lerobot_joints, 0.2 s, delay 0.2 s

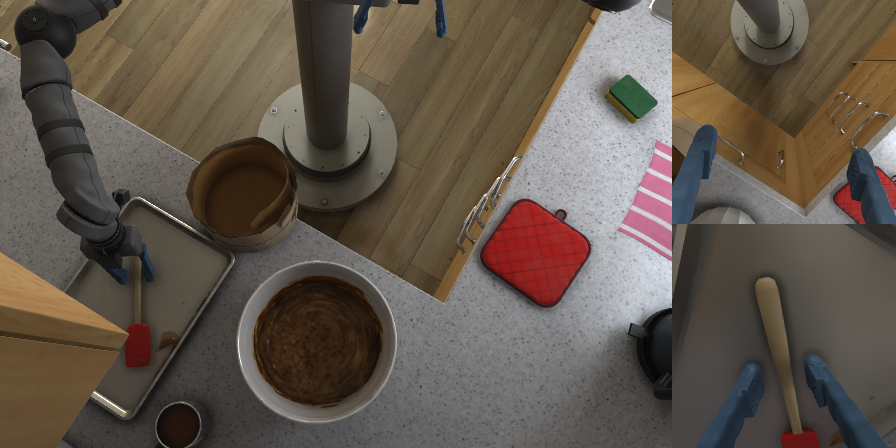R joints 90 40 -97 68 112 -82 42, 710 -315 935, 25 4 -97, -19 98 -1, 40. L joints 125 44 -73 121 -98 139 -142, 296 168 1265, 0 0 -100, -5 100 0, 124. Camera 883 115 2120, -26 -2 -97, -10 100 0
{"right_j1.pos": 90.1, "right_j2.pos": 39.8, "right_j3.pos": -97.3, "right_j4.pos": 67.8, "right_j5.pos": 111.7, "right_j6.pos": -82.4, "right_j7.pos": 41.8, "right_grip.pos": 32, "left_j1.pos": 125.3, "left_j2.pos": 44.3, "left_j3.pos": -73.3, "left_j4.pos": 121.0, "left_j5.pos": -97.9, "left_j6.pos": 139.2, "left_j7.pos": -142.1, "left_grip.pos": 100}

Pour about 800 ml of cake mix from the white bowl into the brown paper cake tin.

{"right_j1.pos": 94.4, "right_j2.pos": 40.8, "right_j3.pos": -92.1, "right_j4.pos": 74.0, "right_j5.pos": 111.0, "right_j6.pos": -87.2, "right_j7.pos": 19.6, "right_grip.pos": 32, "left_j1.pos": 125.3, "left_j2.pos": 44.3, "left_j3.pos": -73.4, "left_j4.pos": 121.0, "left_j5.pos": -97.9, "left_j6.pos": 139.2, "left_j7.pos": -142.2, "left_grip.pos": 100}
